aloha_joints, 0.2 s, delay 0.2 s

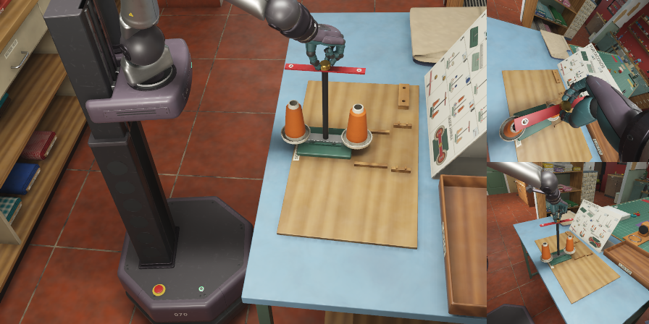R joints 49 19 29 100 33 45 -77, 528 -94 298, 2 2 -100, 83 56 3, 21, tips 15 29 124, 24 63 125, 6 66 125, -10 40 65, -21 39 59. Torso joints 773. Base. Camera 465 -1248 1186, -10 68 -73, 99 3 -11
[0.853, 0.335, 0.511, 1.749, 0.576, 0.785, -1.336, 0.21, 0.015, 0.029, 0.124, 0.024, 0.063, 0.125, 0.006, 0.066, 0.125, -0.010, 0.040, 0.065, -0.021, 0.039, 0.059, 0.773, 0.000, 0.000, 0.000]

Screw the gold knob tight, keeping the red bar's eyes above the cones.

[0.680, 0.205, 0.380, 1.887, 0.465, 0.491, -0.807, 0.05, 0.017, 0.048, 0.118, 0.023, 0.055, 0.122, 0.005, 0.056, 0.121, -0.010, 0.040, 0.060, -0.020, 0.040, 0.055, 0.773, 0.000, 0.000, 0.000]
